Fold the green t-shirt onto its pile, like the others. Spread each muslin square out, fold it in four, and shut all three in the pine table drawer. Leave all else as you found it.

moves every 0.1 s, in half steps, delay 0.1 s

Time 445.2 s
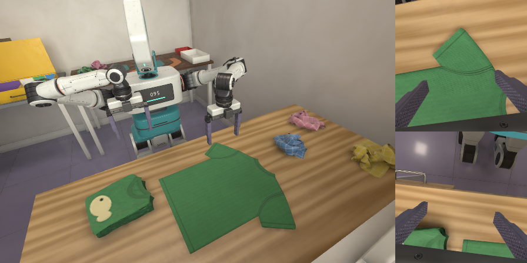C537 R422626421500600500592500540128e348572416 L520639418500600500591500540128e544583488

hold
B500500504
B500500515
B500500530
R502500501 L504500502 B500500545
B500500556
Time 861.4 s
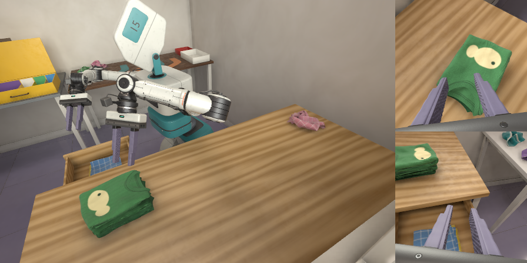C537 R348624431505561421400500494033e331601556 L428619366484585449405500530050e510582388

R503500499 L501500498 B500500530
B500500537
B500500543
L502500501 B500500549
B500500556
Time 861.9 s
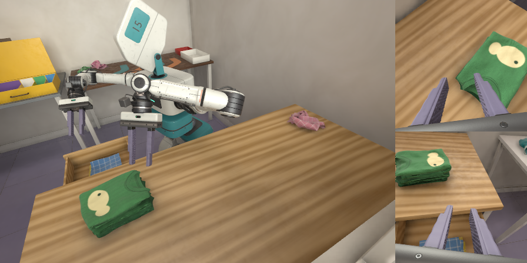C537 R358624418515561422402500482033e327601541 L445619364490585448402500518050e524582395

R501500498 B500500561
B500500566
B500500570
L503500499 B500500574
B500500578
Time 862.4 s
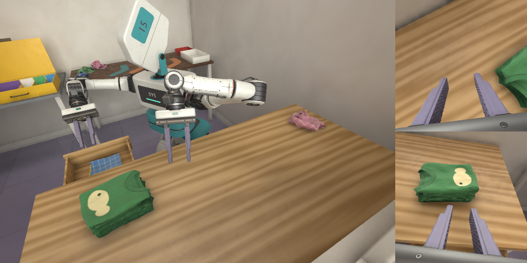C537 R383624398533561428409500459033e323601509 L480619366503585447400500494050e550582415

B500500580
B500500581
B500500582
B500500583
B500500583
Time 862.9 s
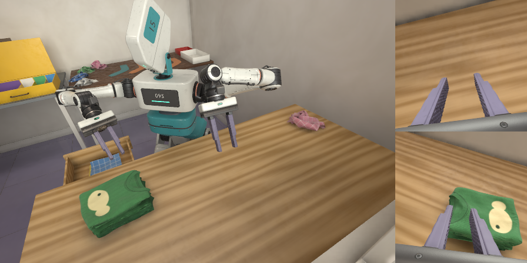C537 R420624381553561441426500433033e329601469 L523619380519585450406500465050e574582448

B500500582
B500500580
B500500577
B500500574
B500500570
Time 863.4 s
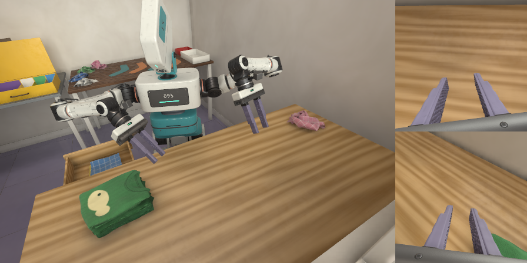C537 R461624377568561460449500414033e348601433 L559619407533585458422500438050e587582487

B500500566
B500500561
L498500499 B500500555
B500500549
R498500499 B500500543
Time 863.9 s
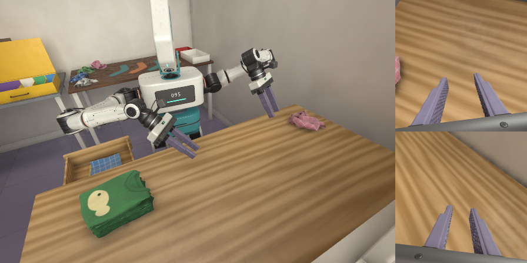C537 R493624382576561478472500404033e369601409 L581619435542585468439500421050e588582520

B500500537
B500500530
B500500522
R498500499 L499500497 B500500514
B500500507
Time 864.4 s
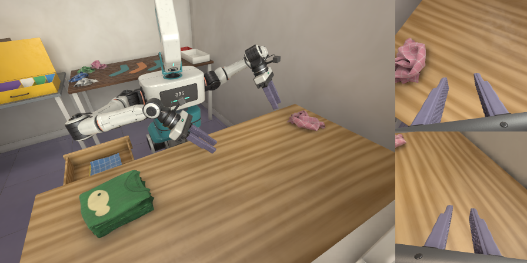C537 R509624388578561488485500401033e383601399 L589619452546585473450500413050e586582537

R498500499
hold
hold
hold
L512508511501496503500
